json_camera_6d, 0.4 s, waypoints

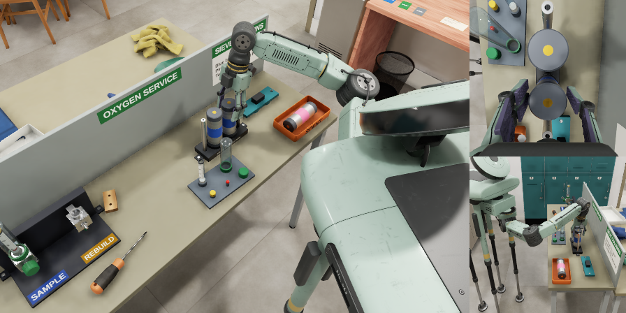R -19 -152 1188, -18 73 65, -71 -56 43, 66. Base. Camera 961, 3 -63 -78
{"arm": {"position": [-0.019, -0.152, 1.188], "rotation": [-0.681, 0.387, -0.621, -0.710, -0.557, 0.431], "gripper": 0.066}, "base": [0.000, 0.000, 0.000]}

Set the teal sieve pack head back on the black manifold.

{"arm": {"position": [-0.019, -0.162, 1.175], "rotation": [-0.681, 0.388, -0.621, -0.710, -0.557, 0.432], "gripper": 0.068}, "base": [0.000, 0.000, 0.000]}
